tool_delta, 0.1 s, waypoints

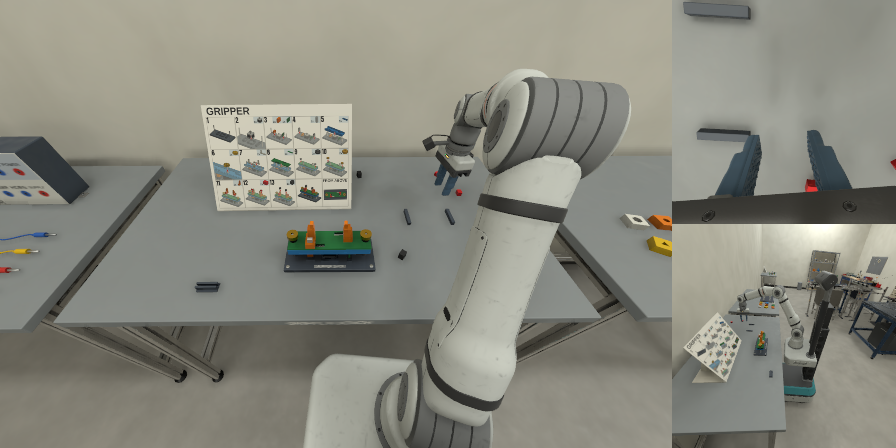R 327 457 586, -1 100 0, -15 0 99, 40. Base. Camera 524, 0 73 68, 100 0 0

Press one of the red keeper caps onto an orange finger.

R455517512500500516500 B500500500
